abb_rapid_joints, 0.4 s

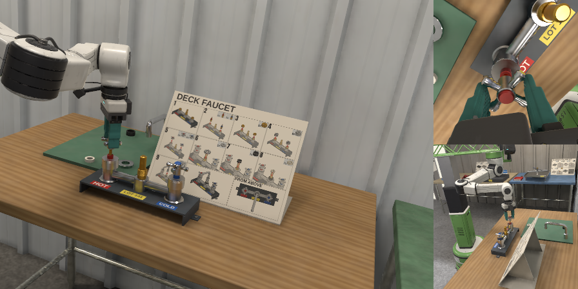R joints 131 83 -103 139 76 -86 70, 455 -351 156, 1 0 -100, -87 -49 0, 44. Torso joints 508. Base. Camera -639 -658 606, 94 2 -35, 7 -99 14
MoveAbsJ [131.4,83.5,-102.9,139.0,75.7,-86.3,69.7], vmax, fine, tool0;
g_MoveTo 43.5;
Set_torso [507.7];
Set_base [0.0,0.0,0.0];

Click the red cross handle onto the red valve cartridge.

MoveAbsJ [131.4,82.4,-104.6,138.5,73.7,-85.9,69.5], vmax, fine, tool0;
g_MoveTo 34.1;
Set_base [0.3,0.2,0.0];
